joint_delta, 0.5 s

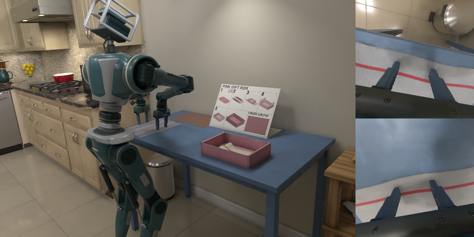R joints 73 -2 -108 76 78 -62 -7, 396 105 823, 0 13 -99, -100 0 0, 60. L joints 75 62 -110 103 74 -60 -43, 398 314 822, 0 -1 -100, 100 0 0, 60. Torso joints 456. Base. Camera -709 -1260 1374, 65 71 -28, 72 -69 -7

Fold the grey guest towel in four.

R485494495480492509491500 L483489498482493517499500 B500500500
